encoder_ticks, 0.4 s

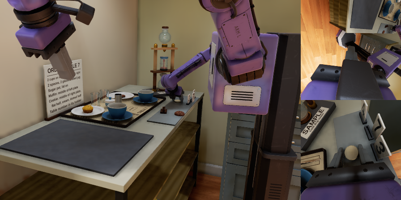R joints 68 98 75 110 -107 -104 -10, 277 -642 29, -22 -71 -67, -95 30 0, 45. L joints 161 47 -4 66 31 -124 11, 458 481 368, -7 -53 -85, -22 -82 53, 0. Torso joints 738. Base. Camera 201 1000 464, 15 -95 -26, -99 -16 2
2821,3158,2897,3294,830,864,1930,45,3877,2578,2001,2799,2399,632,2172,0,738,0,0,2048

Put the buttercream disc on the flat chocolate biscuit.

2843,3202,2924,3337,848,826,1903,44,3878,2579,2000,2800,2398,633,2172,0,738,0,0,2048
